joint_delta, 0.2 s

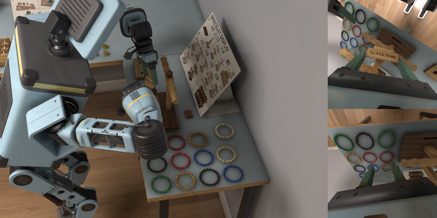R joints 139 43 -114 139 -105 78 -85, 398 -176 159, 35 -6 -93, -4 100 -8, 46. L joints 112 31 -76 114 -88 80 -88, 441 28 218, 6 -37 -93, -15 91 -38, 89. Torso joints 418. Base. Camera 92 -1253 1481, 21 64 -74, 96 -29 1

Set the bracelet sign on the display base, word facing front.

R468542481493499495543494 L518481462545424521524491 B500500500
